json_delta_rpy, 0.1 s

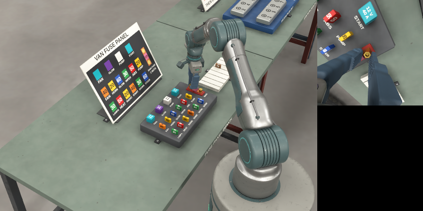R 360 -591 74, 0 0 -100, 42 -91 0, 20. Base. Camera 123 967 1346, 18 -72 -67, -97 -25 0

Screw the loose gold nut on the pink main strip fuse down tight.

{"arm": {"position": {"x": 3.2, "y": 0.1, "z": -0.2}, "rotation": {"roll": 0.0, "pitch": 0.1, "yaw": 13.0}}}
